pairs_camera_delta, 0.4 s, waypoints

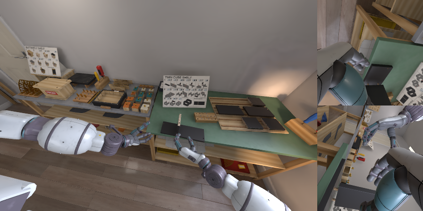R 166 217 702, 0 -57 82, -98 -18 -12, 50, tips 21 23 153, 30 93 155, 6 93 154. L -67 161 703, 79 -43 43, 0 -71 -70, 119, tips 22 13 152, 30 -129 154, 5 -130 154. Base. Camera 754, 0 -71 -71

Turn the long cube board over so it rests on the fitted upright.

R: position x=-37 y=+26 z=+30 rotation rx=+7.0 ry=+14.4 rz=-0.8 grip=+1 thumb thumb_x=+0 thumb_y=-1 thumb_z=+0 index index_x=+1 index_y=+0 index_z=+0 middle middle_x=+0 middle_y=-1 middle_z=+0 | L: position x=+0 y=+0 z=+0 rotation rx=+0.1 ry=+0.0 rz=-0.1 thumb thumb_x=+0 thumb_y=+0 thumb_z=+0 index index_x=+0 index_y=-1 index_z=+0 middle middle_x=+0 middle_y=+0 middle_z=+0 | base forward=+0 left=+0 turn_left=+0.0
